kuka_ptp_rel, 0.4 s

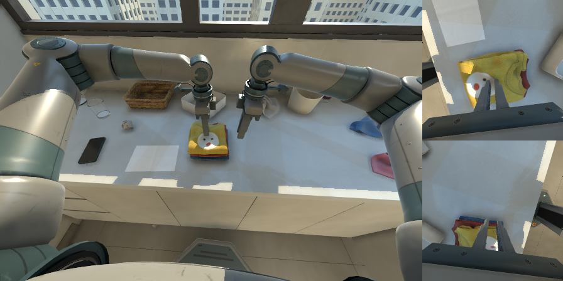R joints 93 29 -82 110 96 -93 -9, 546 -68 127, 0 9 -100, -100 -2 0, 22. L joints 102 27 -101 104 100 -79 -10, 577 74 92, -1 -5 -100, 100 7 -1, 12. Torso joints 670. Base. Head 6 47. Camera 135 8 523, 67 7 -74, 10 -99 0

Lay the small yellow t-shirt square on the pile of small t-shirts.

L: PTP_REL {A1 -1.48, A2 -0.42, A3 -1.16, A4 -1.23, A5 -1.40, A6 1.40, A7 -0.81}
